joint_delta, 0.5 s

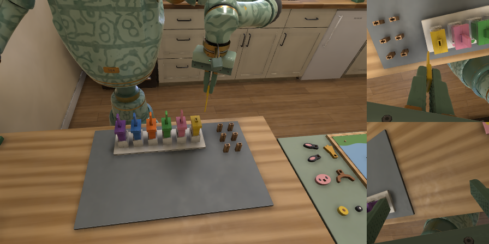R joints 25 38 0 122 118 -138 90, 427 -278 246, 30 37 -88, 0 -92 -39, 110. L joints 47 77 -40 128 129 -124 72, 335 351 245, -1 -1 -100, -32 -95 1, 6. Torso joints 427. Base. Camera 850 251 626, -69 4 -72, 1 100 4

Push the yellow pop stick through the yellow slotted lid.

L561440421495479484805494
